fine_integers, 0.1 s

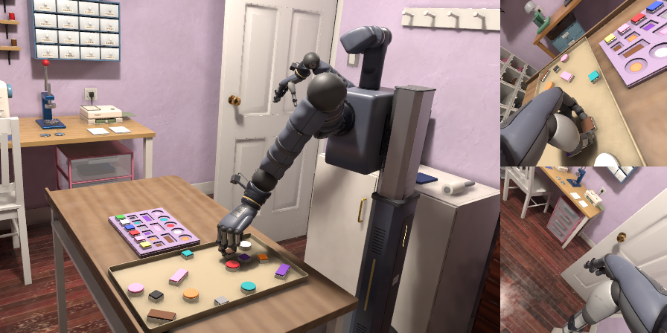R 540 -184 313, 0 0 -100, 100 0 0, 96, tips 15 -12 123, 21 106 124, 4 106 125, -13 107 122, -28 104 102. L 90 600 24, 0 0 -100, -6 -100 0, 11, tips 15 -28 124, 15 -64 125, 6 -44 71, -10 -40 63, -21 -39 56. Camera -648 1389 616, 63 -72 -30, -74 -67 8
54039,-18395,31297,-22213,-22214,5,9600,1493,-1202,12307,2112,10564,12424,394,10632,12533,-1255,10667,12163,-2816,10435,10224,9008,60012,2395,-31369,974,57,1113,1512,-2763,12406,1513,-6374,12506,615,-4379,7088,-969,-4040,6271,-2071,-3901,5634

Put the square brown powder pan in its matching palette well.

54046,-18400,31295,-22227,-22198,3,9600,1492,-1200,12307,2112,10562,12425,393,10631,12533,-1256,10666,12164,-2816,10434,10224,9110,60127,3980,-31368,973,55,0,1602,-3897,12126,1640,-5288,12211,613,-4373,6861,-974,-4045,6039,-2024,-3923,5507
